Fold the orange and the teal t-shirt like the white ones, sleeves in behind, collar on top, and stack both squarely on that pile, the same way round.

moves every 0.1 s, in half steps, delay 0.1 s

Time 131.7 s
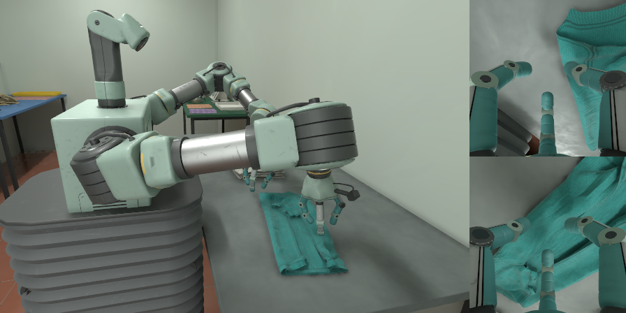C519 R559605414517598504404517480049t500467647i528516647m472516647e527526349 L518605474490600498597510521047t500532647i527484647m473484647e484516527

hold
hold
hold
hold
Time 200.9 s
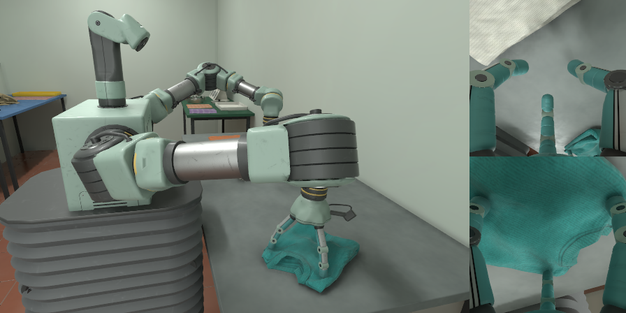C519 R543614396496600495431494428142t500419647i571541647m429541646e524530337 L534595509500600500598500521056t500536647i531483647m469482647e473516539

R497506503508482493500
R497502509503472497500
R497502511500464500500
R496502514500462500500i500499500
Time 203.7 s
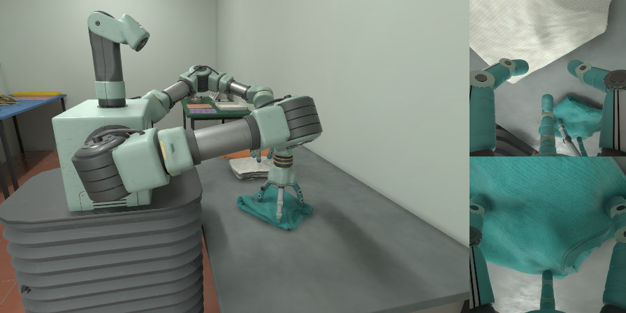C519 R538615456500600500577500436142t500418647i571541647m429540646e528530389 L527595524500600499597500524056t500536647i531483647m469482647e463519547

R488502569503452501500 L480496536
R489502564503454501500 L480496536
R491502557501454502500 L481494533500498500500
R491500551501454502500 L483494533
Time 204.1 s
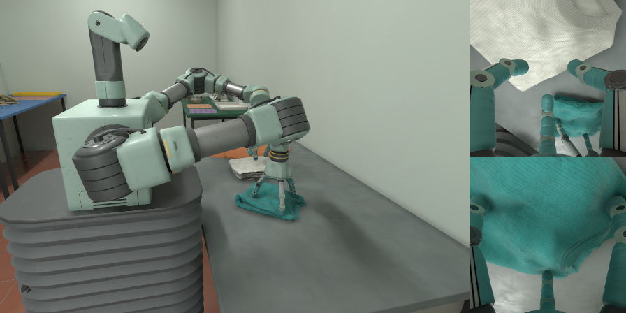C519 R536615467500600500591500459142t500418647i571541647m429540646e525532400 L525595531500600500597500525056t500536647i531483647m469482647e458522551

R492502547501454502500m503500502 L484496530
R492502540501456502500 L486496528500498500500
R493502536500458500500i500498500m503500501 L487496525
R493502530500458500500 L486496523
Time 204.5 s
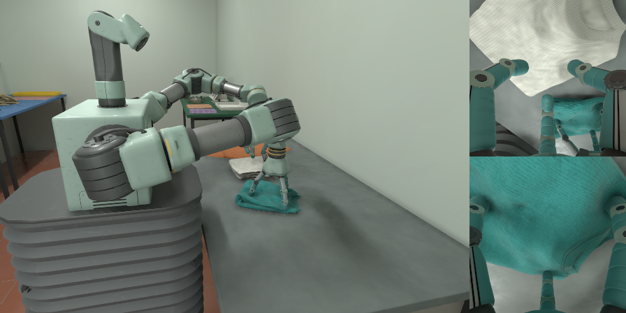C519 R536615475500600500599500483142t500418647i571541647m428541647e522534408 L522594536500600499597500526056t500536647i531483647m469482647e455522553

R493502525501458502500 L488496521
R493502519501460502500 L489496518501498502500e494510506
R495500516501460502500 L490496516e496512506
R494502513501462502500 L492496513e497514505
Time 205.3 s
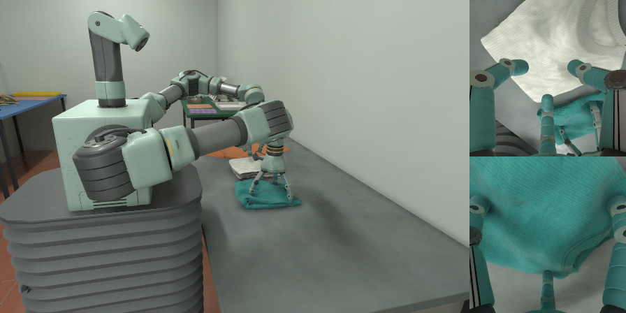C519 R535615481500600500597500525142t500418647i572541647m429541647e518536415 L520594542500600500596500528056t500536647i531483647m469482647e451525556

R497502497498496501500i498499501m502500501 L497498499500500500500
hold
hold
hold
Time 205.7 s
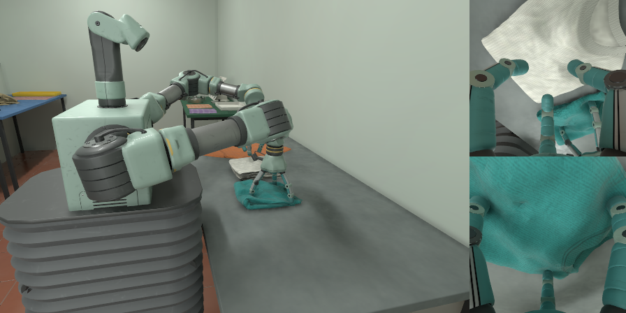C519 R535615482501600500596499527142t500418647i572541647m429541647e518536416 L519594542500600500596500528056t500536647i531483647m469482647e451525556

hold
R497488497501502502500t500503501i495497502m504498502
R497476497501504502500t500510503i486492504m513493504
R497466497501506502500t500521505i473484506m526485506
R497464499501508502500t500530505i461477504m539477504
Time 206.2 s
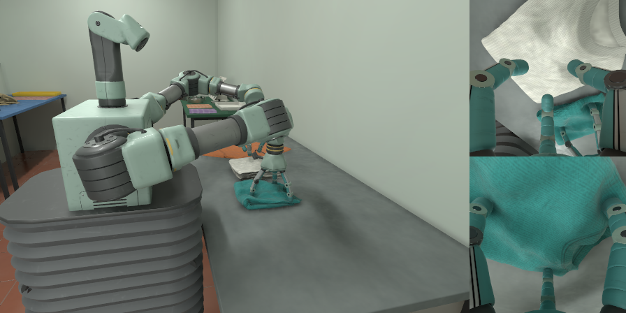C519 R535613482500600500597500526134t500424649i564537649m436537649e518535415 L519594542500600500596500528056t500536647i531483647m469482647e451525556

R497464499500508500500t500526502i466480500m534480500
R499470498500510500500t500518499i476486497m524486497
R499476496500522500500t500515496i477487488m522487488
R499482496500534500500t500514495i483490488m516491488
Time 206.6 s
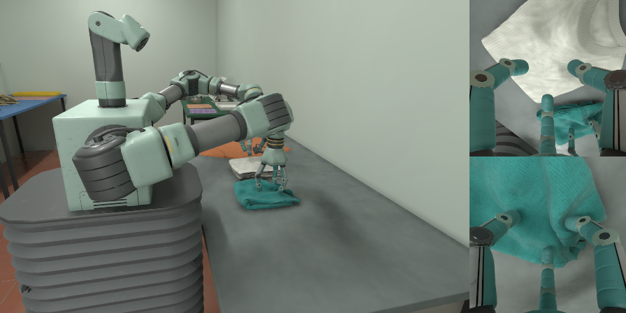C519 R535608482500600500598500521055t500454651i527515650m474515651e517532415 L519594542500600500596500528056t500536647i531483647m469482647e451525556

R499484496500546500500t500503497i498499495m502499495
R499486496500548500500t500507498
R499486496500550500500t500497499i519511505m481511505
R501488496500550500500t500502499i512507504m487507504
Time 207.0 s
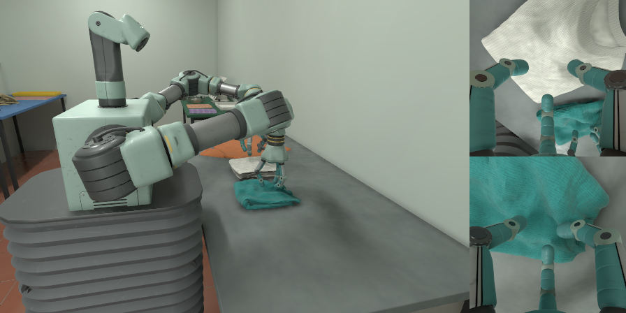C519 R535606482500600500600500497038t500464647i520511643m480511643e517530415 L519594542500600500596500528056t500536647i531483647m469482647e451525556

R501488496500550500500t500491499i516509502m484509502
R503488495500550500500t500498500i505503501m495503501
R501488496500548500500t500491500i510506500m491506500
R502488493500548500500t500497500i504502500m496502500
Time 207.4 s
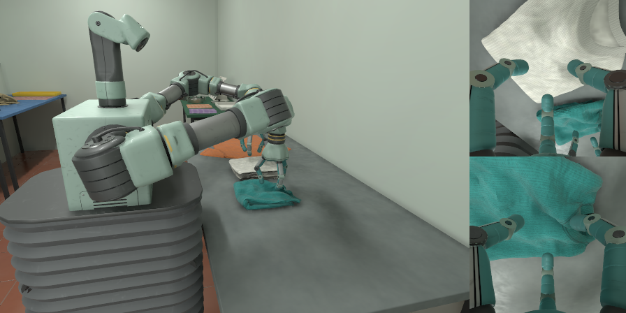C519 R536605481500600500595500468064t500459647i535520646m465520647e517530415 L519594542500600500596500528056t500536647i531483647m469482647e451525556

R500488494500548500500t500489500i510506500m490506500
R502488493500550500500t500497500i503502500m497502500
R502490493500550500500t500490500i509505500m491505500
R502490493500550500500t500497500i503502500m497502500
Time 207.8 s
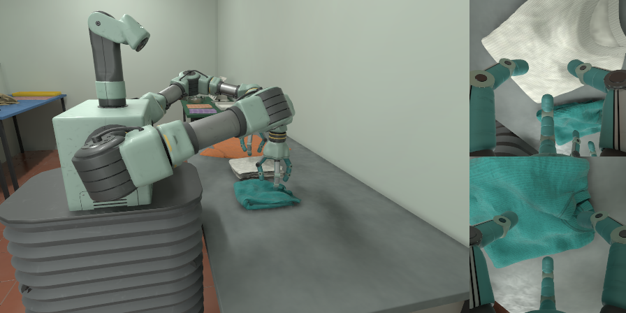C519 R536603481500600500582500443081t500451647i542524647m458524647e517529414 L519594542500600500596500528056t500536647i531483647m469482647e451525556

R501490491500550500500t500492500i507504500m493504500
R501490491500550500500t500498500i502501500m497501500
R501490491500550500500m498501500
R503492491500548500500
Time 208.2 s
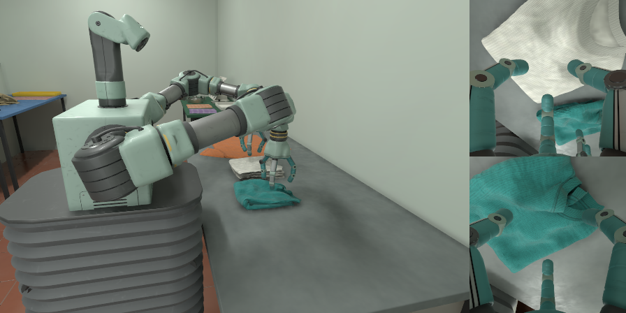C519 R537602480500600500562500422094t500445647i547527647m452527647e517528413 L519594542500600500596500528056t500536647i531483647m469482647e451525556

R503492491500548500500t500505500i493496500m506496500
R503492491500548500500t500503500i497498500m503499500
R503492491500550500500t500505500i494496500m506496500
R503492491500550500500t500514498i484491497m516491497
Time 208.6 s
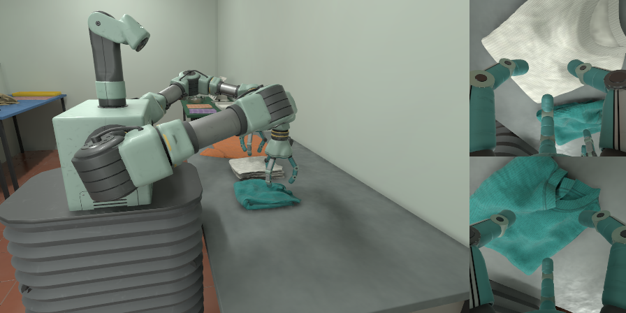C519 R538601479500600500538500408086t500448647i544525647m456526647e518527413 L519594542500600500596500528056t500536647i531483647m469482647e451525556

R503492491499550498500t500501500i498499500m502499500
R503494489499550498500t500509499i489494499m510494499
R505494488500550500500t500498501i505503501m496502501
R505494488502550499500i501501500m500500501
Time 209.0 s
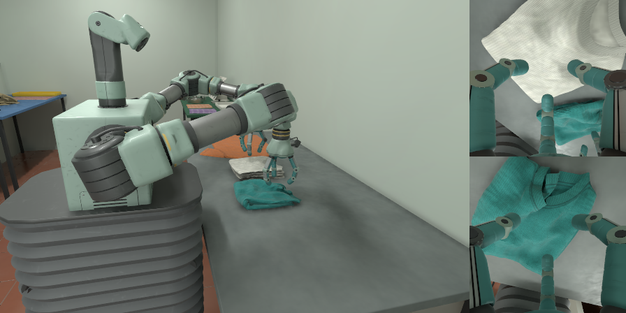C519 R539600478500600500510500400067t500456646i535520646m465520646e518526412 L519594542500600500596500528056t500536647i531483647m469482647e451525556

R506494487502550499500t500499500m497502500
R505494488500548500500i500500501m501500500
R505494488500548500500t500506499i494496499m507496499
R505494488500548500500t500503500i498498500m503498500
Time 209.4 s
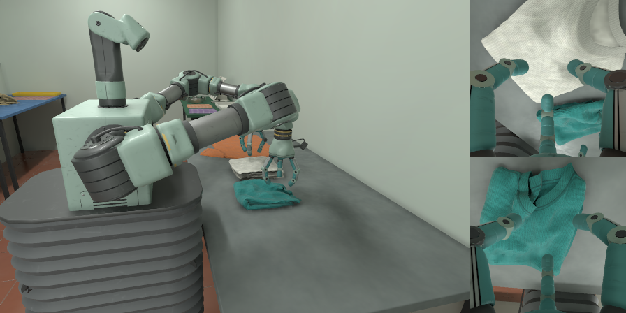C519 R540600476500600500481500402070t500456646i537521647m463521647e519526410 L519594542500600500596500528056t500536647i531483647m469482647e451525556

R506494487500550500500t500501500i499500500m501500500
R506496487500550500500t500507499i492495498m508495498
R506496487500550500500t500503500i498499500m502499500
R505496488500550500500t500504500i496498500m503498500
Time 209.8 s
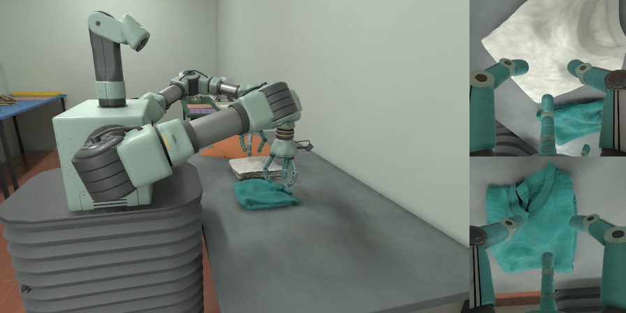C519 R541599475500600500454500411057t500462646i531518646m469518646e519525409 L519594542500600500596500528056t500536647i531483647m469482647e451525556

R506496486500550500500m501500501
R504496486500546500500t500507499i491495498m509495498
R503498489500534500500t500502501i499500501m500500501
Rt500505500i494497499m506496499
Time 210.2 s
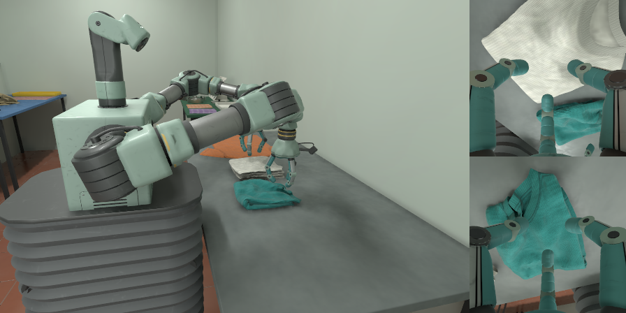C519 R543599473500600500431500427047t500466646i527515645m474515645e520525407 L519594542500600500596500528056t500536647i531483647m469482647e451525556

Rt500499501i504502501m496502501
hold
Ri504502501
hold
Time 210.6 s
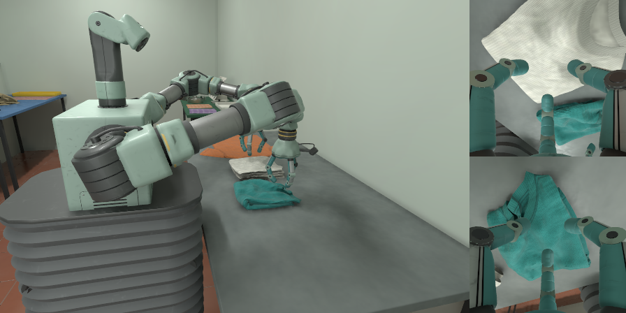C519 R543599473500600500428500431049t500467647i528516646m472516646e520525407 L519594542500600500596500528056t500536647i531483647m469482647e451525556

R499496496 L499496496
B500501500
R500496494 L500496494 B500502500
R499498492 L499496492 B500503500
R500498487 L501498489 B500504500
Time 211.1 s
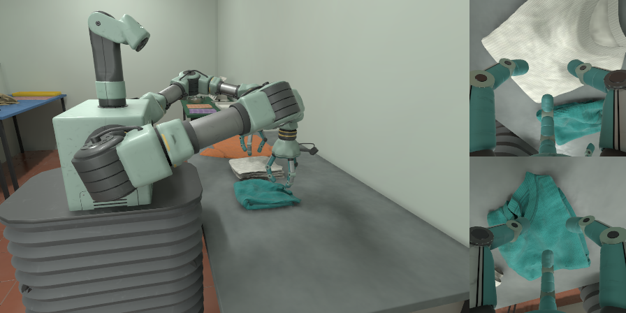C519 R543599473500600500428500431051t500466647i529517647m471517646e520525407 L519594542500600500596500528056t500536647i531483647m469482647e451525556

R500498485 L500498485 B500505500
R501496483 L501498483 B500506500
R501496483 L500496481 B500507500
R502498480 L502496480 B500508500
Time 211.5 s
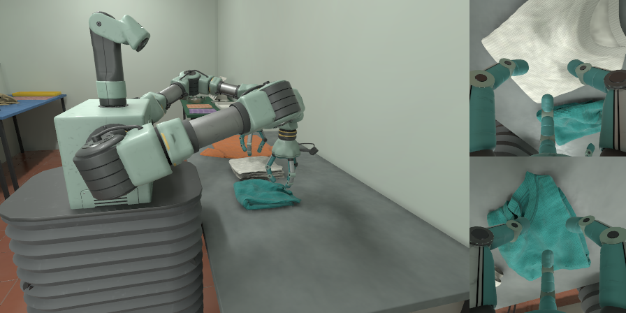C519 R543599473500600500428500431051t500466647i529517647m471517646e520525407 L519594542500600500596500528056t500536647i531483647m469482647e451525557

R503498478 L503496478 B500509500
R503498476 L503498476 B500510500
R503498472 L504496473 B500510500
R503498470 L503496472 B500511500
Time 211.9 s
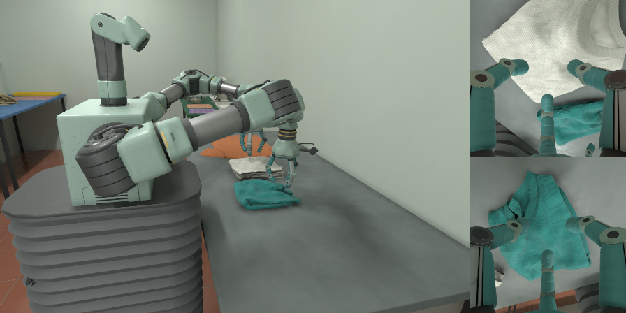C519 R543599473500600500428500431051t500466647i529517647m471517646e520524408 L519594543500600500596500528056t500536647i531483647m469482647e452524560

R504498467 L505496469 B500512500
R504496467 L506496467 B500513500
R506496467 L506498467 B500514500
R505496465 L505496465 B500515500
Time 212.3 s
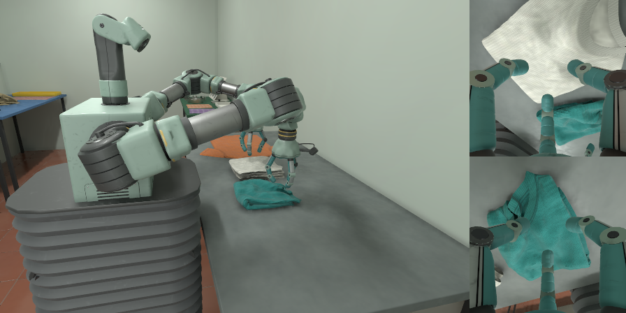C519 R543599473500600500428500431051t500466647i529517647m471517646e521523407 L519594543500600500596500528056t500536647i531483647m469482647e453524564

R507498462 L505496463 B500516500
R507498462 L507496462 B500516500
R506498460 L506498460 B500516500
R507496458 L507498458 B500516500
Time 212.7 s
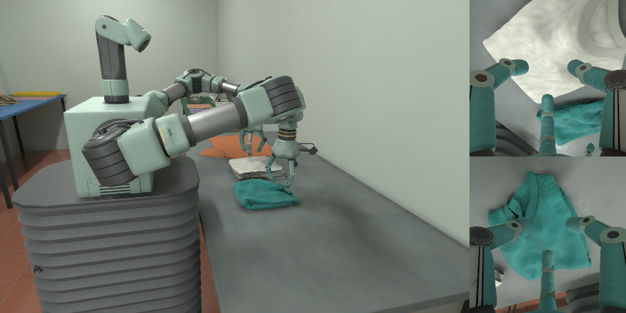C519 R543599473500600500428500431051t500466647i529517647m471517646e521522408 L519594543500600500596500528056t500536647i531483647m469482647e454523568

R507496456 L507498456 B500517501
R507498456 L507496456 B500518501
R507498456 L507496458 B500518500
R507498458 L507496458 B500518500
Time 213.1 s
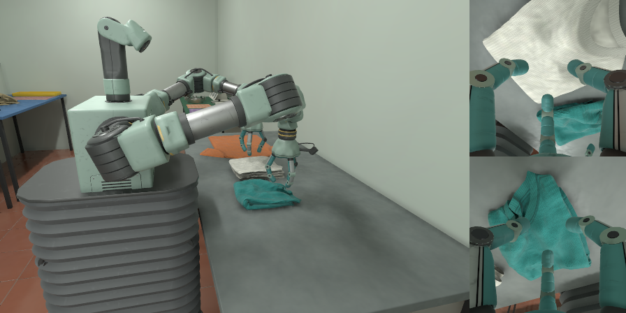C519 R543599473500600500428500430051t500466647i529517647m471517646e521521408 L519594543500600500596500528056t500536647i531483647m469482647e456523572

R509498455 L509498455 B500519500
R508498453 L509496451 B500519500
R508498453 L508498453 B500519500
R508496453 L508498453 B500519500
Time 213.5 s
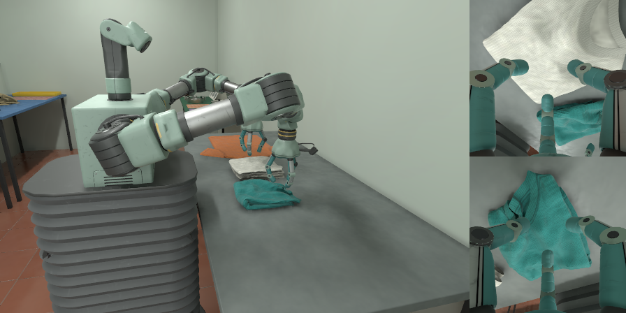C519 R543599473500600500428500431051t500466647i529517647m471517646e520520409 L519594543500600500596500528056t500536647i531483647m469482647e458523577

R508496453 L508496453 B500519500
R508496453 L508496453 B500519500
R508498453 L508496453 B500519500
R508498453 L508498453 B500519500
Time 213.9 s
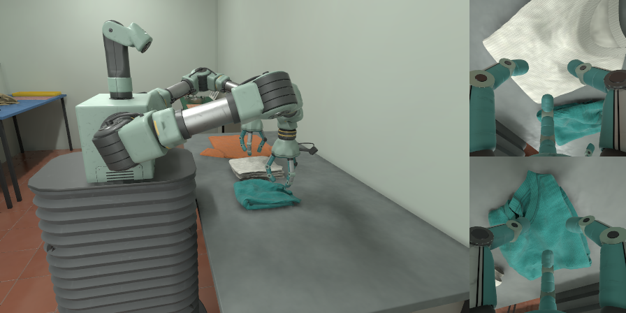C519 R543599473500600500428500430051t500466647i529517647m471517646e519520410 L519594543500600500596500528056t500536647i531483647m469482647e461522581

R508498453 L509498455 B500519500
R507498456 L509498455 B500519501
R509498455 L507496456 B500518500
R507498458 L507496458 B500518500
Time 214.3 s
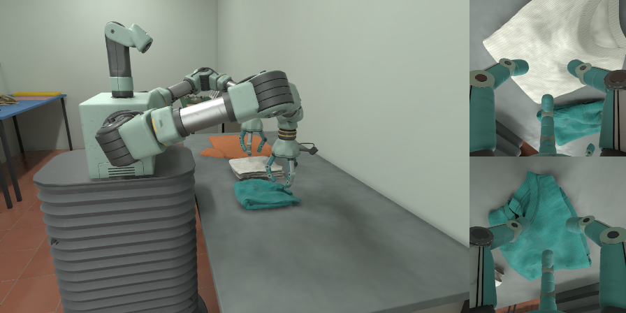C519 R543599473500600500428500431051t500466647i529517647m471517646e517519410 L519594543500600500596500528056t500536647i531483647m469482647e464522585

R507498456 L507496458 B500517500
R507498458 L507496458 B500517500
R506498460 L506498460 B500516500
R507498462 L506498460 B500516500
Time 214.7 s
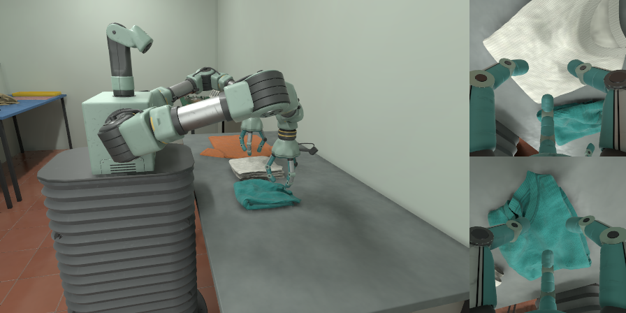C519 R543599473500600500428500431051t500466647i529517647m471517646e515519411 L519594543500600500596500528056t500536647i531483647m469482647e466522587

R505496463 L507498464 B500515500
R505496465 L505498465 B500515500
R505496465 L506498467 B500514500
R506498467 L504498467 B500513500
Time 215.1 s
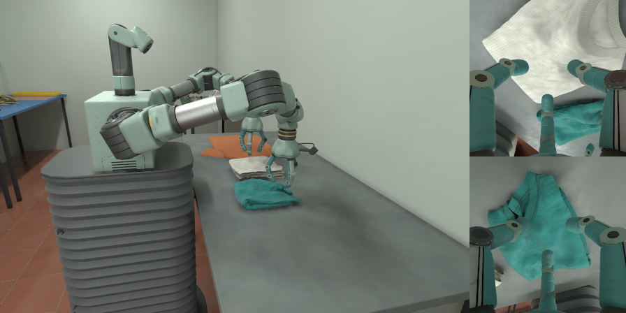C519 R543599473500600500428500431051t500466647i529517647m471517646e513519412 L519594543500600500596500528056t500536647i531483647m469482647e468522590

R505498471 L505498471 B500512500
R503498472 L505496471 B500512500
R502498474 L504496473 B500511500
R503498476 L503496476 B500510500
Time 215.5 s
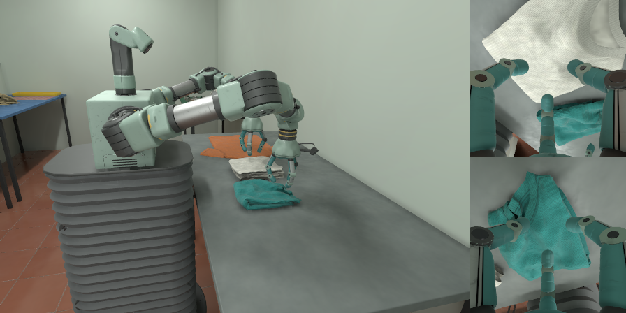C519 R543599473500600500428500430051t500466647i529517647m471517646e511519413 L519594542500600500596500528056t500536647i531483647m469482647e470522591

R503498478 L502498479e515498481 B500509500
R503498478 L502498480e513496481 B500508500
R501498483 L503498482 B500507500
R501498485 L501496483 B500506500
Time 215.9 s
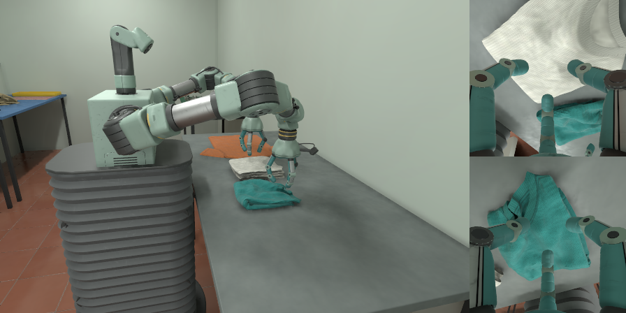C519 R543599473500600500428500430051t500466647i529517647m471517646e510519414 L519594542500600500596500528056t500536647i531483647m469482647e471521592

R500496487 L500496485 B500505500
R501496489 L499496490 B500504500
R499496492 L499498492 B500503500
R498498494 B500502500
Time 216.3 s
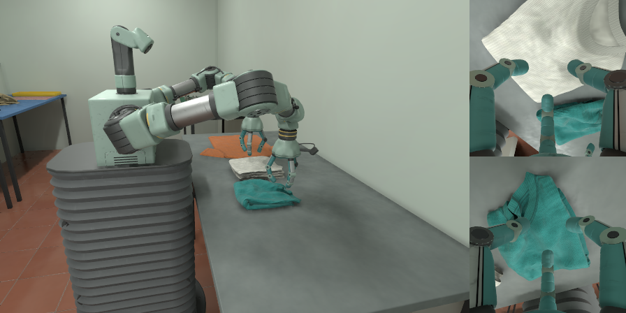C519 R543599472500600500428500430051t500466647i529517647m471517646e509519414 L519594542500600500596500528056t500536647i531483647m469482647e472521592

L499498496
hold
hold
hold
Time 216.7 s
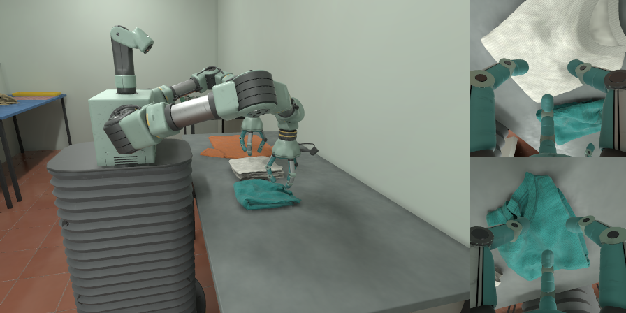C519 R543599472500600500428500430051t500466647i529517647m471517646e508519414 L519594542500600500596500528056t500536647i531483647m469482647e472521592

hold
R496512501
R495528504t500499500
R493540504
R493540504
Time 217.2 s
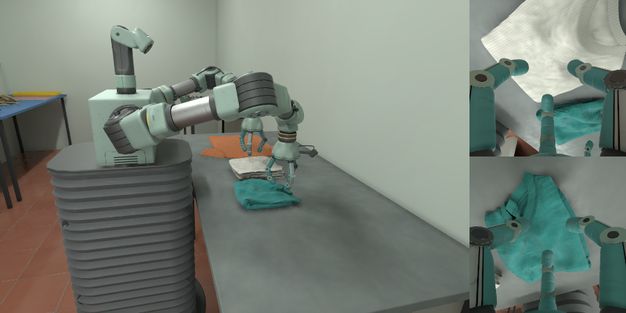C519 R543602473500600500428500431051t500466647i529517647m471517646e509520414 L519594542500600500596500528056t500536647i531483647m469482647e472521592

R495536504
R495534504i501501500m499501500
R495532504
R496528501
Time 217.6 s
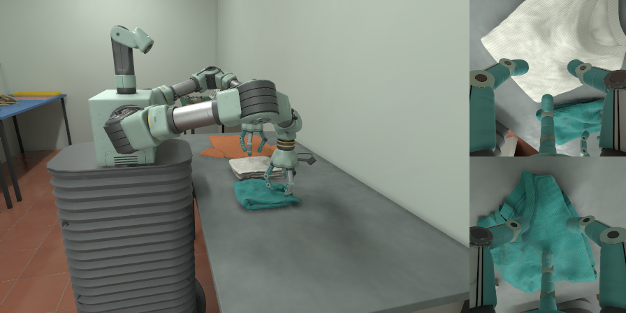C519 R542608473500600500428500430052t500466647i530517647m471517646e510524415 L519594542500600500596500528056t500536647i531483647m469482647e472521592

R496524499
R497520499
R497518499
R498518501
